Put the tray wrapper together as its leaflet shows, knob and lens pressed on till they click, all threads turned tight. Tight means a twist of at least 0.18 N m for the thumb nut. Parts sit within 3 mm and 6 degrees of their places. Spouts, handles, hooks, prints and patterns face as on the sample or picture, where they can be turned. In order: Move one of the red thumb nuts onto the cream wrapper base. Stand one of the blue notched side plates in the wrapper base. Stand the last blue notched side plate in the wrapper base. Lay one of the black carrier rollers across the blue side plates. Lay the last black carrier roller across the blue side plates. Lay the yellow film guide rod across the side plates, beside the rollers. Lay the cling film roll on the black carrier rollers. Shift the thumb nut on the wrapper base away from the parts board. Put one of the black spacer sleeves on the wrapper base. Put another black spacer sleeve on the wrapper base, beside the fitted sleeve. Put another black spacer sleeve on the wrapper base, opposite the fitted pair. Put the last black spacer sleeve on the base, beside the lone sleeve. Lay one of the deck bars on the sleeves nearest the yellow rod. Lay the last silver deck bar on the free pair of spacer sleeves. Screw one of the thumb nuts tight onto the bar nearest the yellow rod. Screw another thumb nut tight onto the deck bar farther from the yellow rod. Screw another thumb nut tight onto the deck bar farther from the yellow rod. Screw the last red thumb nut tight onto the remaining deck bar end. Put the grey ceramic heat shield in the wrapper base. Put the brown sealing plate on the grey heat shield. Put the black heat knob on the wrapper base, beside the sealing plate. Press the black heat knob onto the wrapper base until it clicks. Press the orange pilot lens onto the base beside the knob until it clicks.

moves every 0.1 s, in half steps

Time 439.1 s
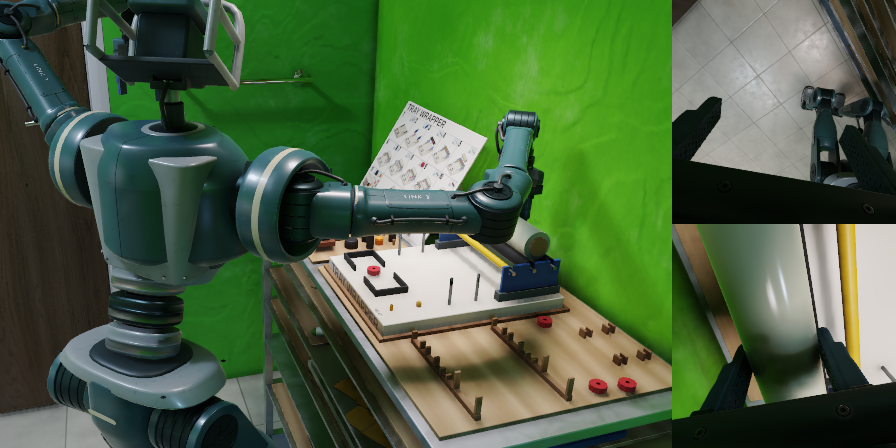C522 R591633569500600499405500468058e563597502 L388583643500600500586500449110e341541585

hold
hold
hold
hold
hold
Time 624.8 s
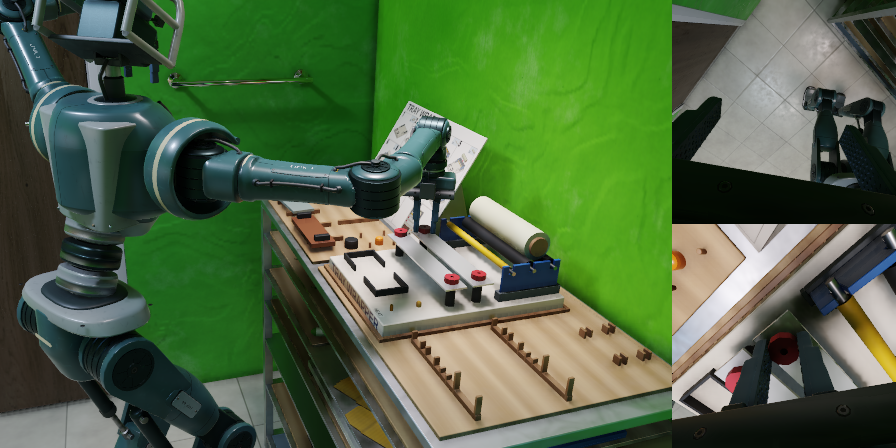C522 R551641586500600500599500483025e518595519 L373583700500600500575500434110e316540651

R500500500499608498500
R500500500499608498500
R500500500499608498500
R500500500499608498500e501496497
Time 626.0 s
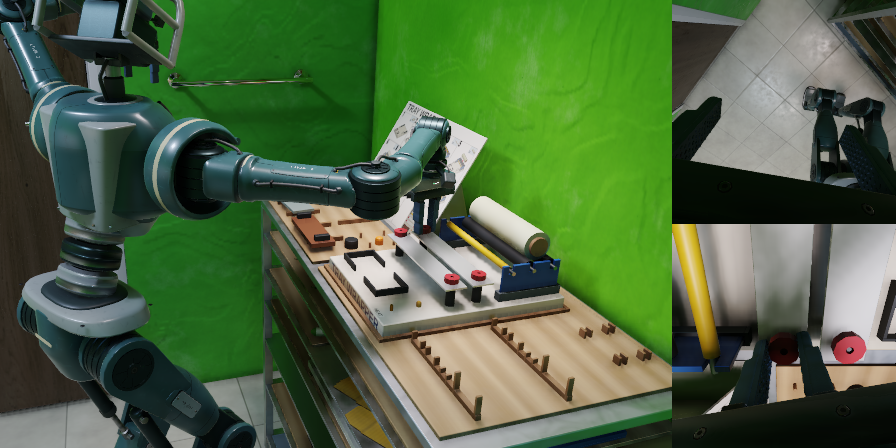C522 R551641586500600500410500457025e518595519 L373583700500600500575500434110e316540651

R500498500500608500500
R500498500500600500510
R500498500500562500500
R500498500500522500500
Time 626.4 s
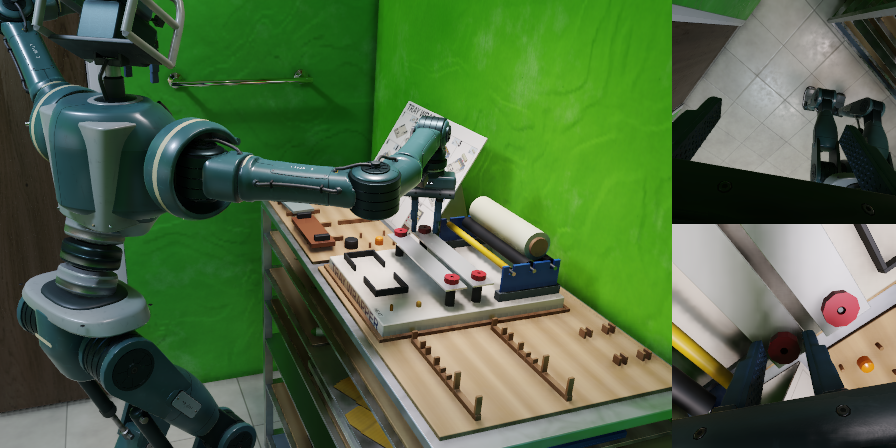C522 R551641586500600500401500513035e518595519 L373583700500600500575500434110e316540651

hold
hold
hold
R498500501498456501500
R500500500498410501500
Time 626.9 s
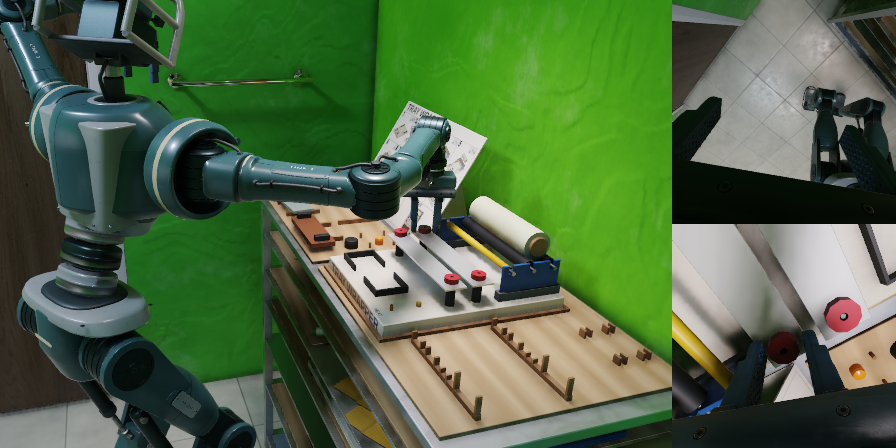C522 R551641586500600499400500491035e518595519 L373583700500600500575500434110e316540651

R500500500500394500500
R500502500500394500500
R500502500500392500500e501494497
R500500500500392500500
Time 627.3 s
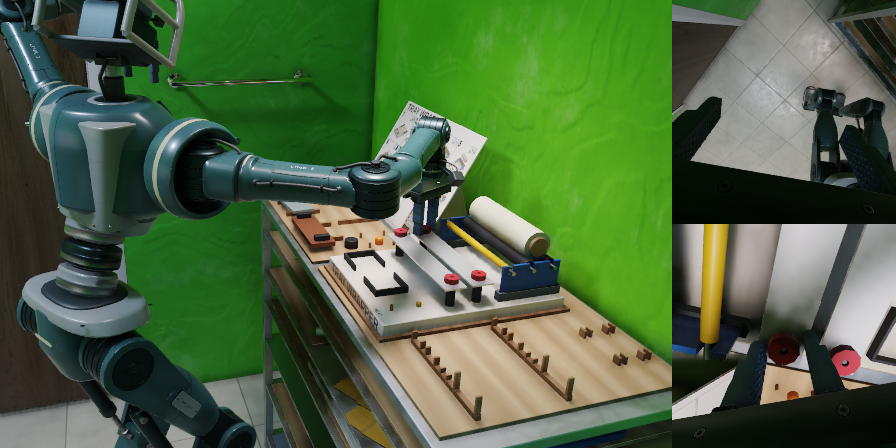C522 R551641586500600499437500422035e518595519 L373583700500600500575500434110e316540651

R500498500500392500500
R499500498500392500500
R500500500500392500500
R500500500500392500500
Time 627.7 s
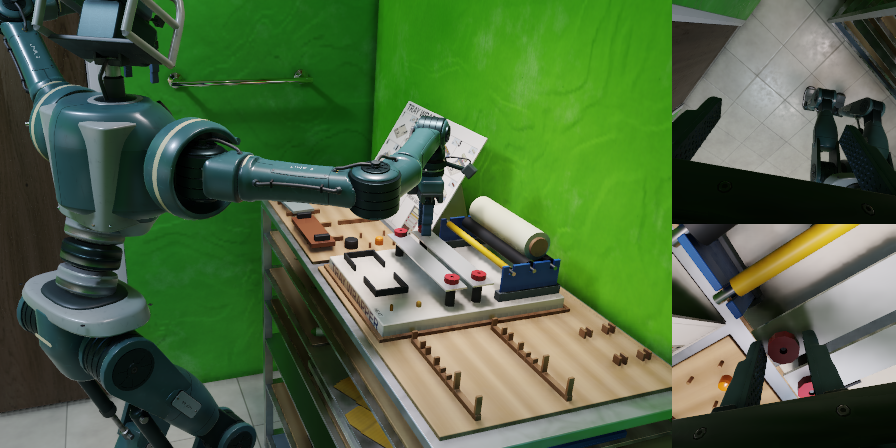C522 R551641586501600500503500400035e518595519 L373583700500600500575500434110e316540651

R500500500500394500500
R500500500500394500500
R500500500498392501500e501494502
R500500500498392501500
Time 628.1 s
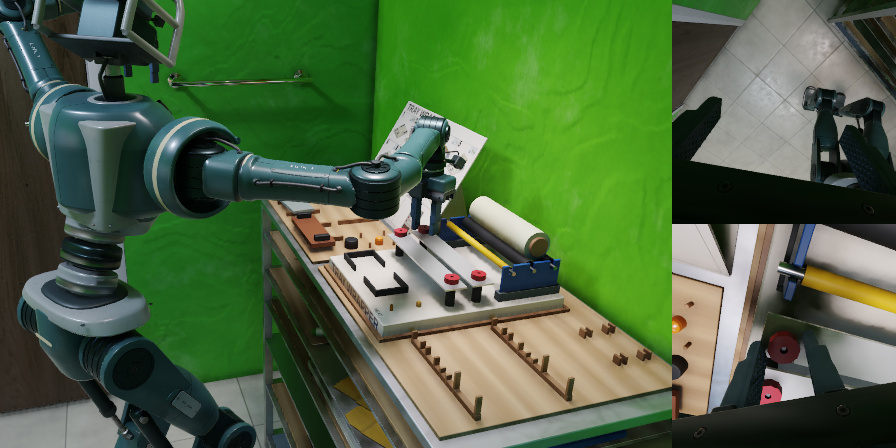C522 R551641586500600499574499433035e518595519 L373583700500600500575500434110e316540651

R500500500501392502500
R500500500501392502500
R500500500500392500500
R500500500500392500500
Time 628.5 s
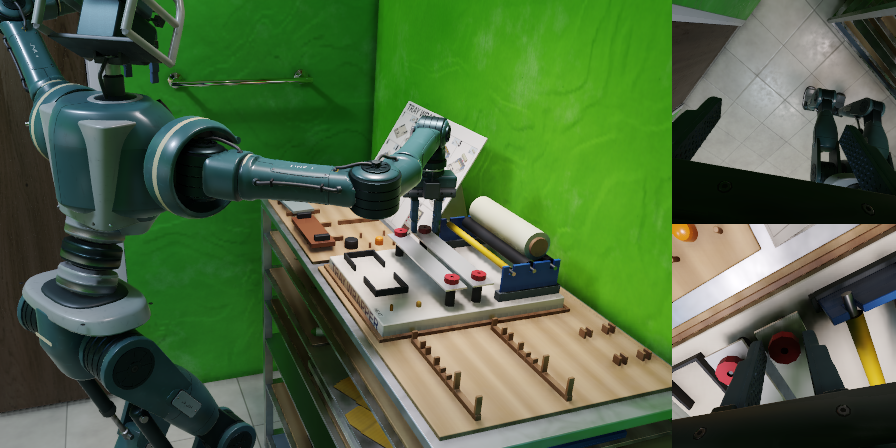C522 R551641586500600499600500507035e518595519 L373583700500600500575500434110e316540651

R500500500500392500500
R500500500500392500500
R500500500500392500500e502494499
R500500500500392500500
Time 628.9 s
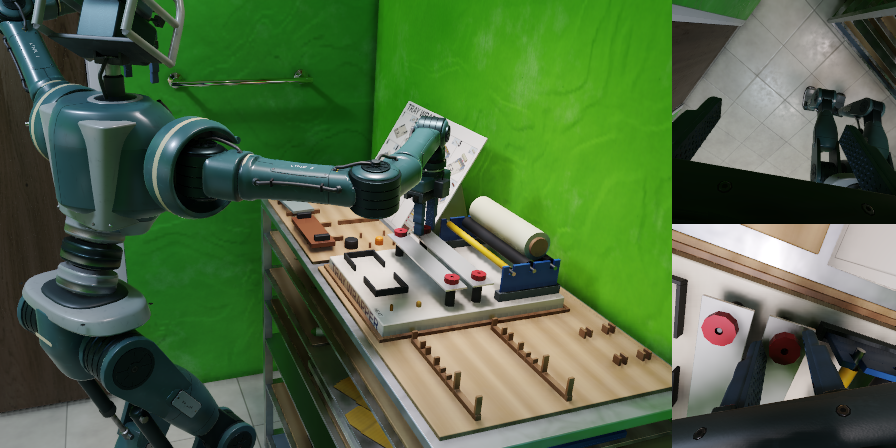C522 R551641586501600500556500583035e518594519 L373583700500600500575500434110e316540651

R500500500500394500500
R500500500498392501500
R500500500498392501500
R500500500501392502500
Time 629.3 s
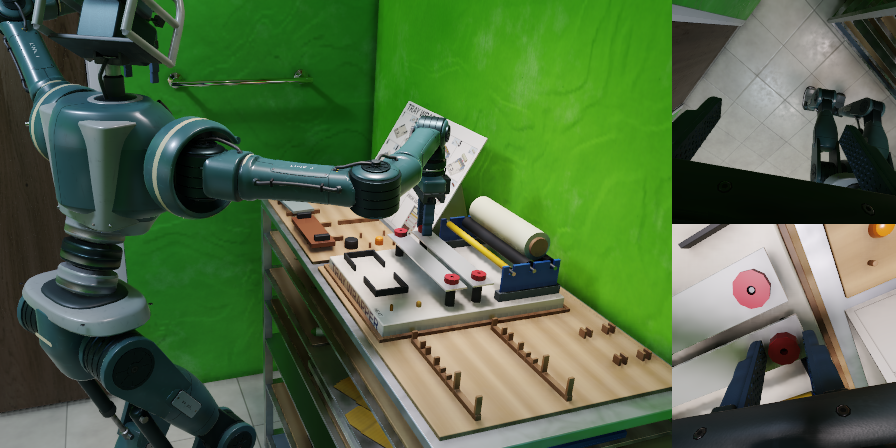C522 R551641586500600499478501598035e518595519 L373583700500600500575500434110e316540651

R500500500501392502500
R500500500500400500500
R500500500500438500500
R500500500500478500500
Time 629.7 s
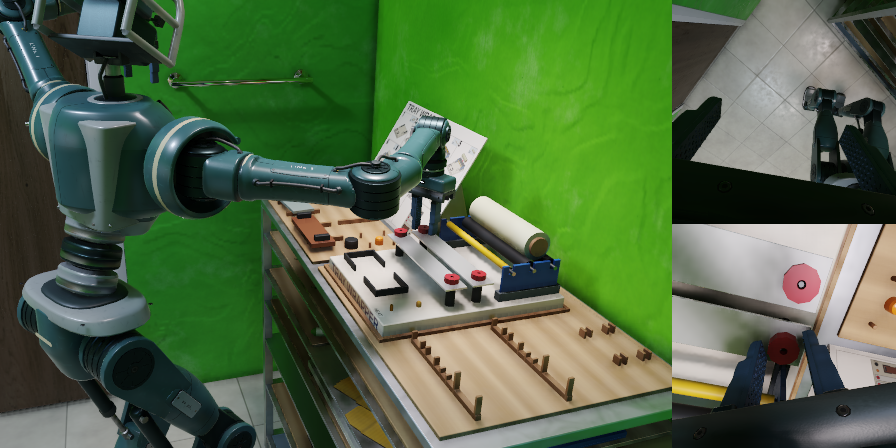C522 R551641586500600500428500570035e518595519 L373583700500600500575500434110e316540651

hold
R500500500500500500480
hold
hold
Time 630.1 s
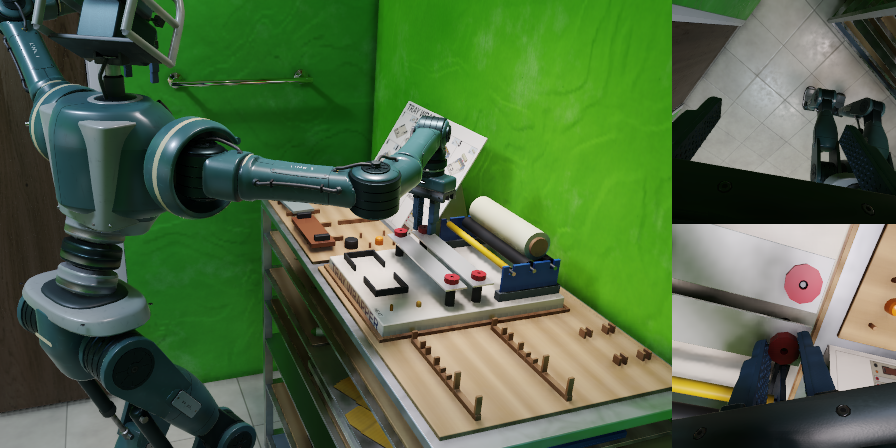C522 R551641586500600500428500570026e518595519 L373583700500600500575500434110e316540651

hold
R500500500500508500500
R500500500500544500500e502494499
R500500500500584500500
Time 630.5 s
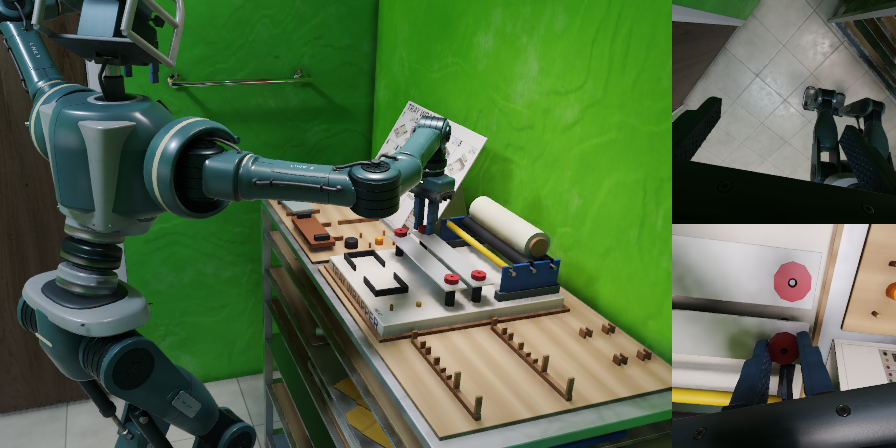C522 R551641586500600500446500584025e518594519 L373583700500600500575500434110e316540651

R500500500500604500500
R500500500500608500500
R500500500500608500500
R500500500500608500500
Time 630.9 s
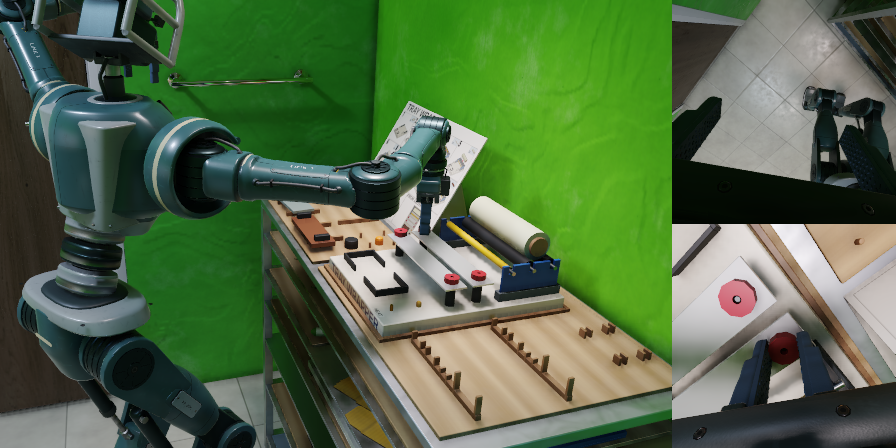C522 R551641586500600500523500597025e518595519 L373583700500600500575500434110e316540651

R500500500499610498500
R500500500499608498500e503494501
R500500500500608500500
R500500500500606500500
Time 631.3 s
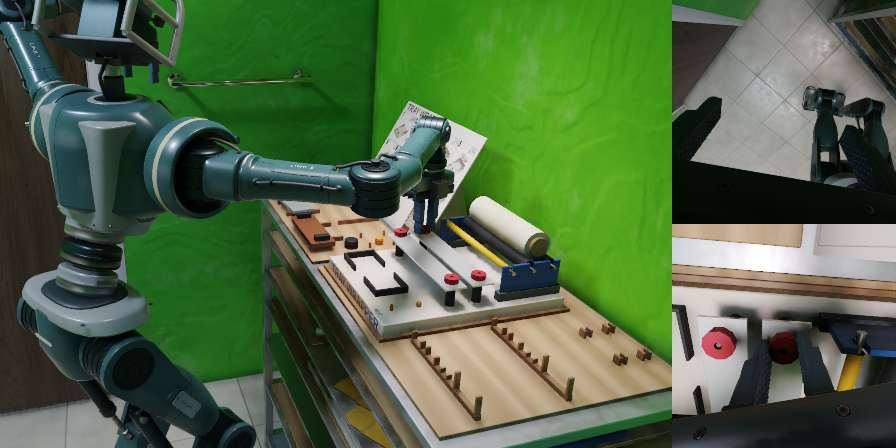C522 R551641586500600500586500551025e518594519 L373583700500600500575500434110e316540651

R500500500500608500500
R499500498500608500500
R499500498500606500500
R499500498500608500500
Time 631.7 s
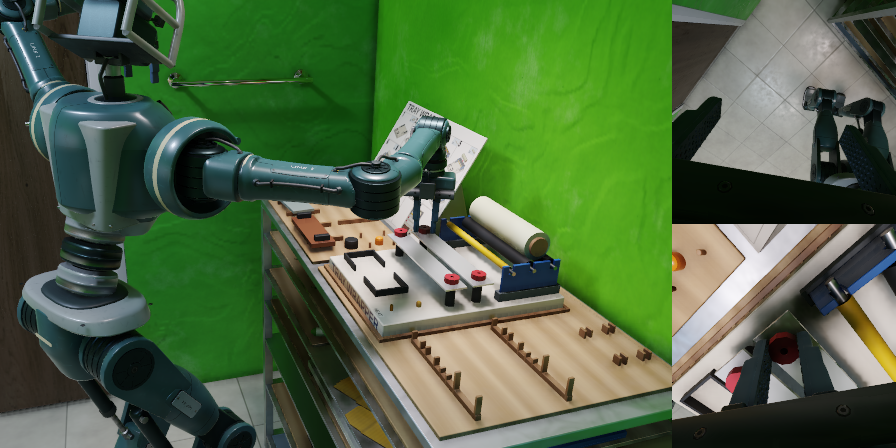C522 R551641586500600500596500473025e518595519 L373583700500600500575500434110e316540651

R499500498500608500500e502496499
R499500498500608500500
R499500498500608500500
R499500498500608500500
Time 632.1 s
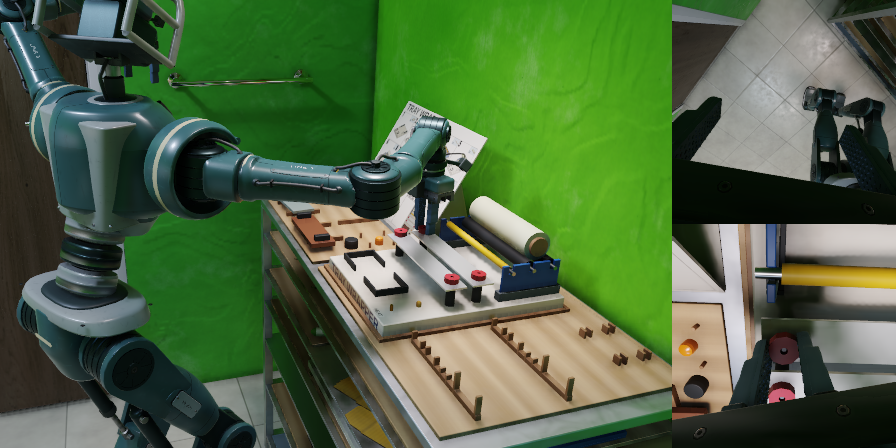C522 R551641586500600500555500417025e518595519 L373583700500600500575500434110e316540651

R497500499500608500500
R497500499500610500500
R498500501500610500500
R498500501500606500500e502494499
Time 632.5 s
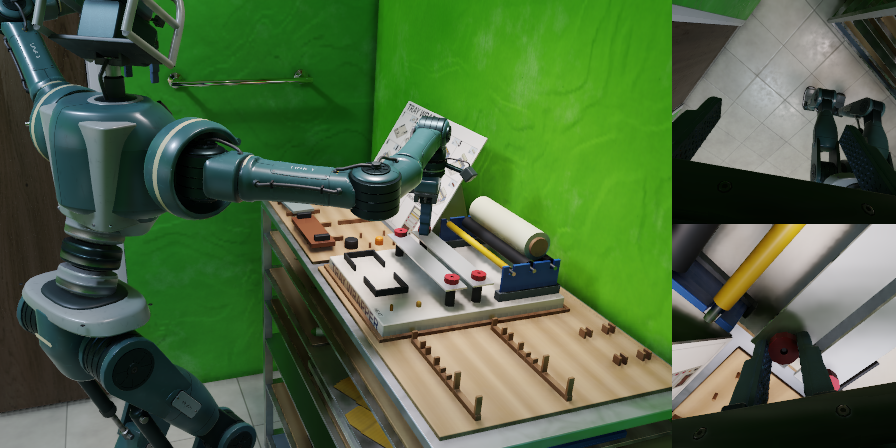C522 R551641586500600500477500403025e518595519 L373583700500600500575500434110e316540651

R498500501500606500500
R498500501500608500500
R498500501500608500500
R498500501500608500500
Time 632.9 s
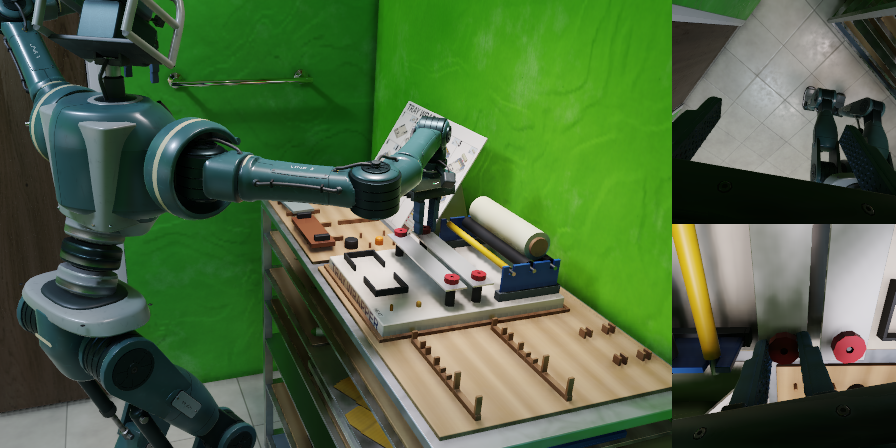C522 R551641586500600500409500458025e518595519 L373583700500600500575500434110e316540651

R498500501499608498500
R500500500499600498510
R500500500500564500500
hold
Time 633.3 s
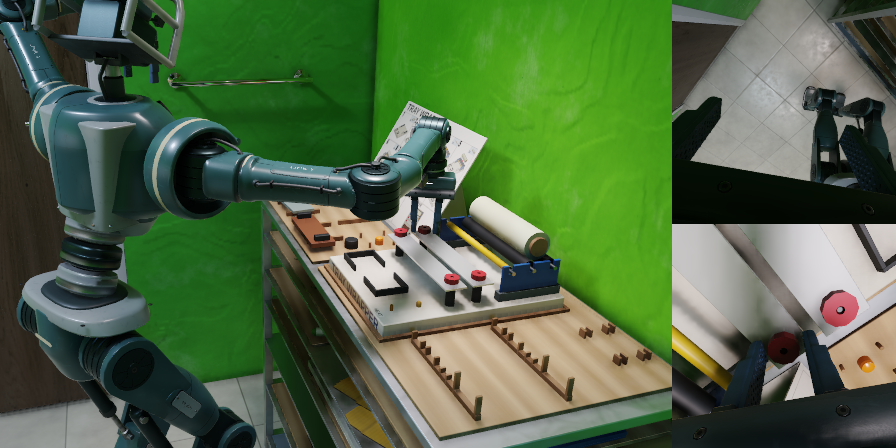C522 R551641586500600500401500515035e518595519 L373583700500600500575500434110e316540651

R500500500
hold
hold
R500500500500456500500
R500500500500410500500e501494497
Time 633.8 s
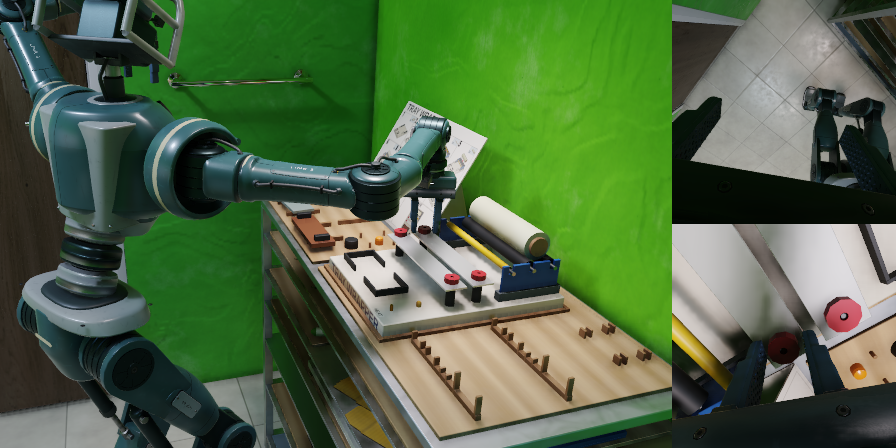C522 R551641586500600500400500493035e518595519 L373583700500600500575500434110e316540651

R500500500500394500500
R500498500500392500500
R500500500500392500500
R500500500500392500500
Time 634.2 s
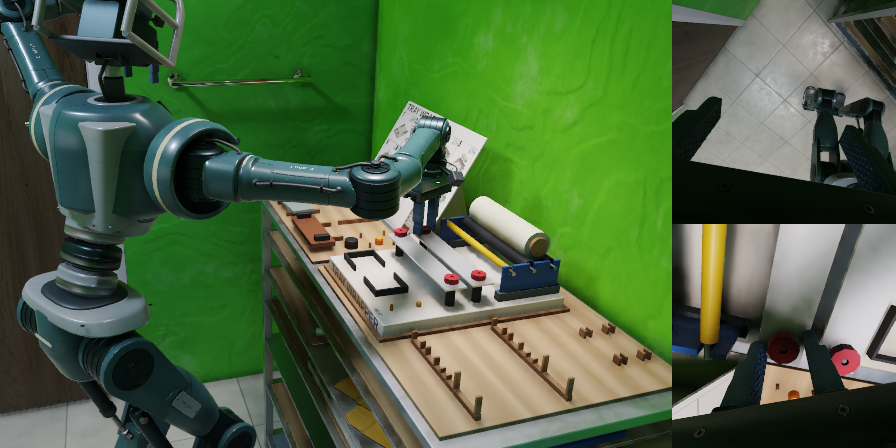C522 R551641586500600499437500423035e518595519 L373583700500600500575500434110e316540651

R500500500500392500500
R500500500500394500500
R500500500500392500500e502494499
R500500500500392500500
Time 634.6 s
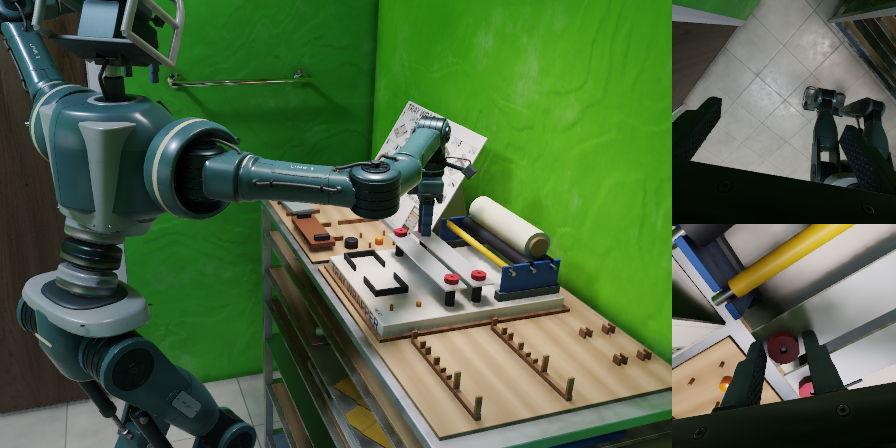C522 R551641586500600499512499401035e518595519 L373583700500600500575500434110e316540651

R500498500500392500500
R500500500500394500500
R500500500500394500500
R500500500500392500500
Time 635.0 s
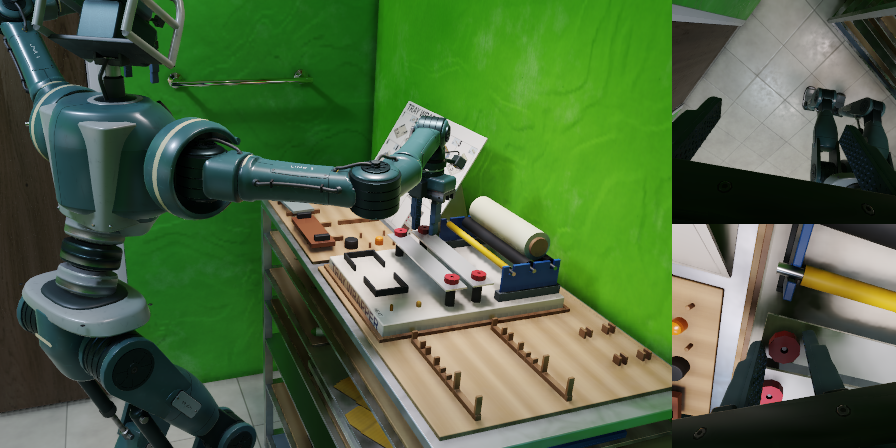C522 R551641586500600499580499440035e518595519 L373583700500600500575500434110e316540651

R500500500500392500500
R500500500500392500500
R500500500498392501500e500494500
R500500500498392501500
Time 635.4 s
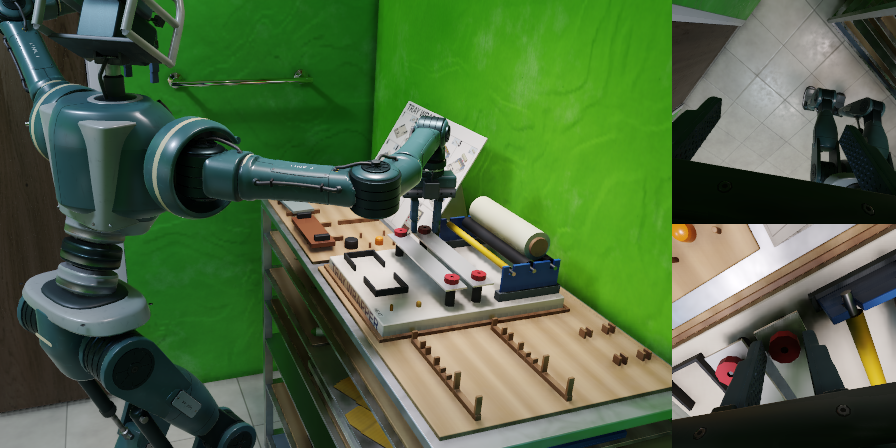C522 R551641586500600499600500506035e518595519 L373583700500600500575500434110e316540651

R500500500501392502500
R500502500501392502500
R500500500500394500500
R500500500500392500500
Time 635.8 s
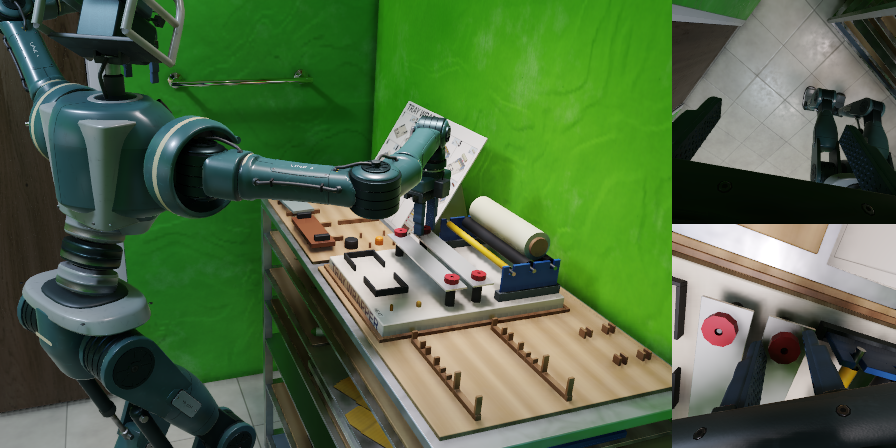C522 R551641586500600500556500583035e518595519 L373583700500600500575500434110e316539651

R500500500500392500500
R500500500500394500500
R500500500500392500500
R500500500498392501500e503494501
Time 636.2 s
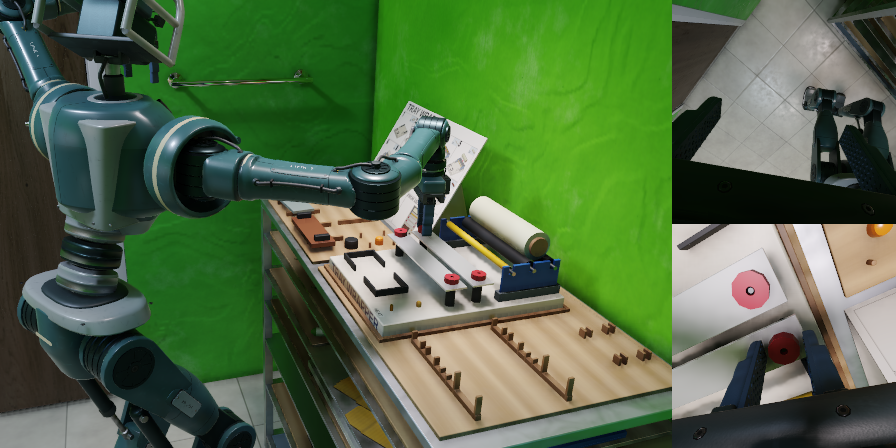C522 R551641586500600500479500598035e518595519 L373583700500600500575500434110e316539651

R500500500498392501500
R500500500500400500500
R500500500500438500500
R500500500500478500500
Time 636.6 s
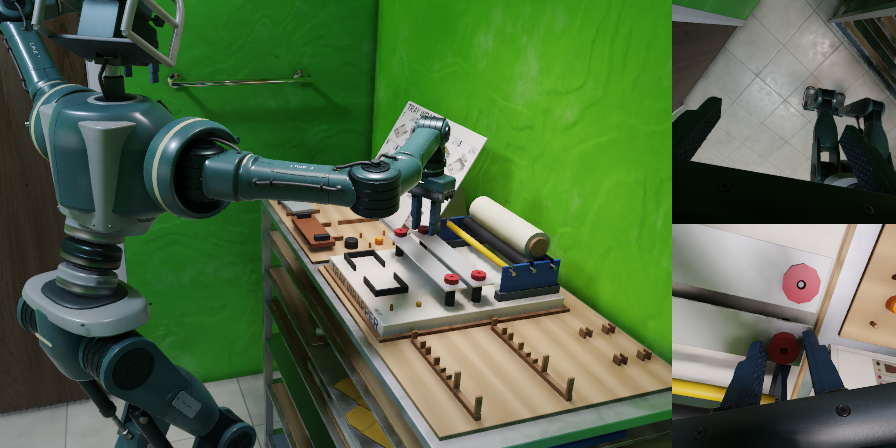C522 R551641586500600499429501571035e518594519 L373583700500600500575500434110e316540651

hold
R500500500500500500480
hold
hold
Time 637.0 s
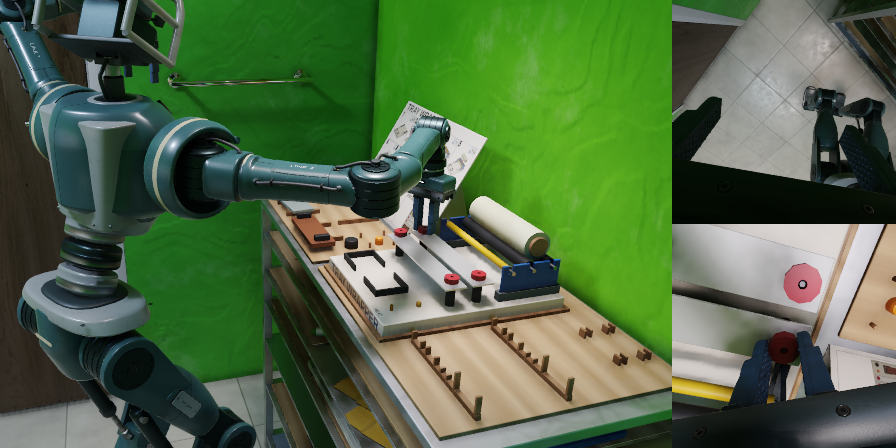C522 R551641586501600499429501570025e518594519 L373583700500600500575500434110e316540651

hold
hold
hold
R500500500500544500500
R500500500500588500500
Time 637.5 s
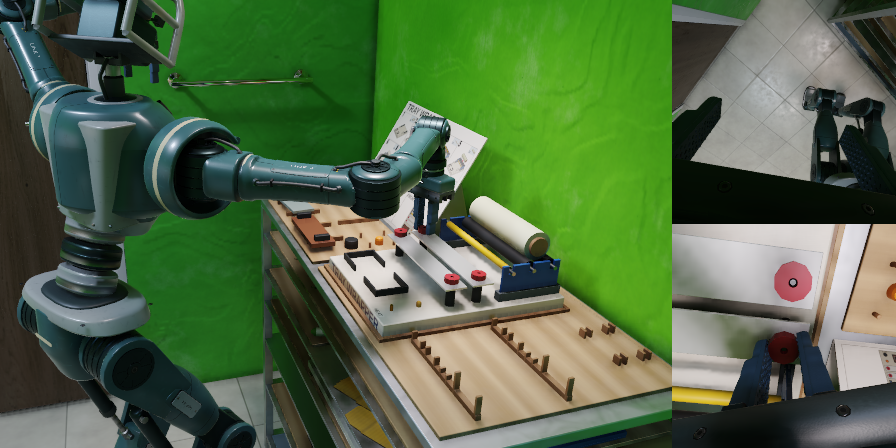C522 R551641586500600499446501584025e518594519 L373583700500600500575500434110e316540651

R500500500500604500500
R500500500500602500500
R500500500500604500500e502496499
R500500500500604500500
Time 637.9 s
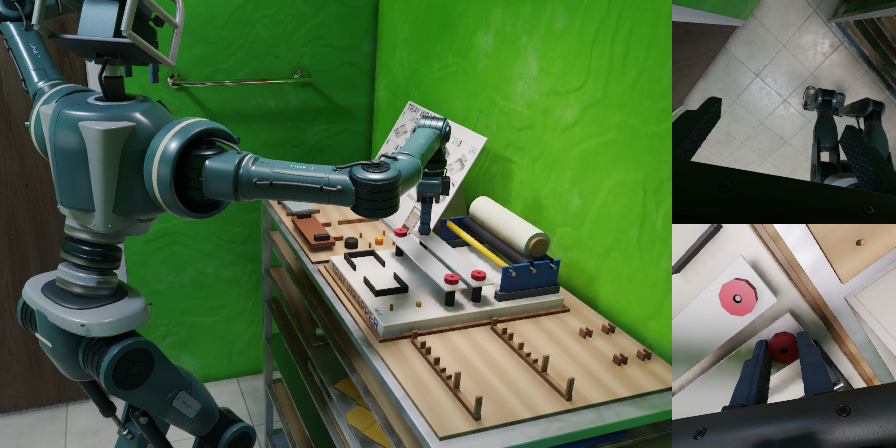C522 R551641586500600499511501599025e518595519 L373583700500600500575500434110e316540651

R500500500500606500500
R500500500500606500500
R500500500499604498500
R500500500499604498500
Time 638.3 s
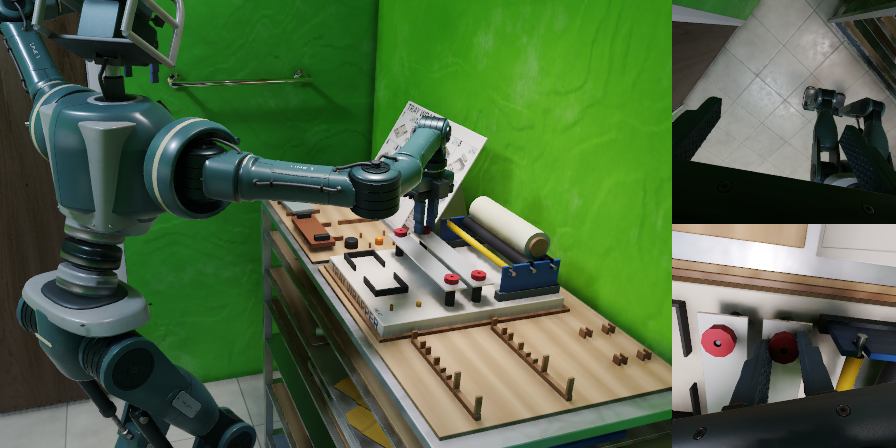C522 R551641586500600499584500555025e518595519 L373583700500600500575500434110e316540651

R500500500499604498500
R500500500499606498500e501494497
R500500500499604498500
R500500500499604498500
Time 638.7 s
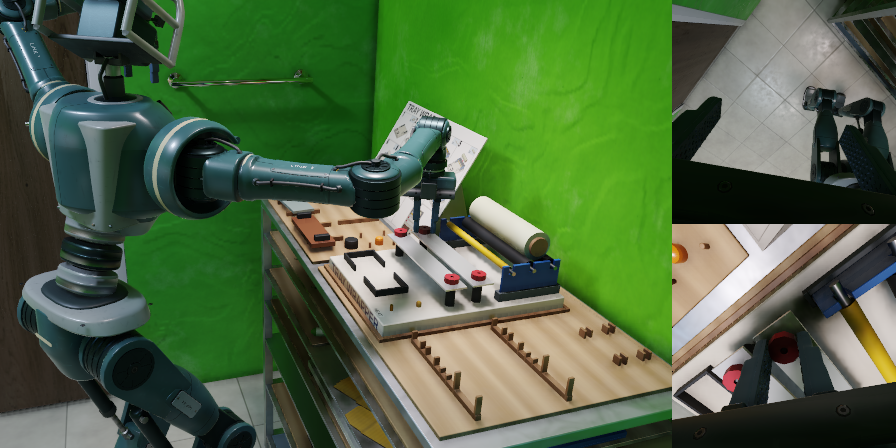C522 R551641586500600500598500479025e518594519 L373583700500600500575500434110e316540651

R500500500499604498500
R500500500499604498500
R500500500499606498500
R500500500499602498500
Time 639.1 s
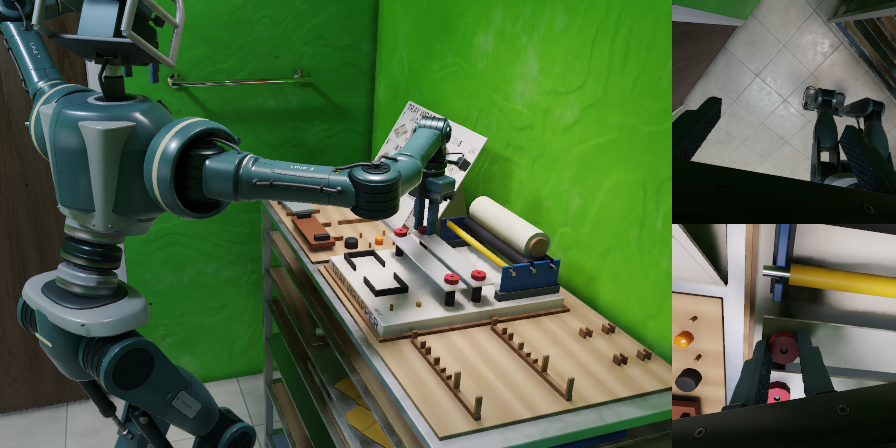C522 R551641586500600500555500416025e518595519 L373583700500600500575500434110e316540651

R500500500499580498500
R500500500499558498500
R500498500499550498500e502494499
R500498500499548498500
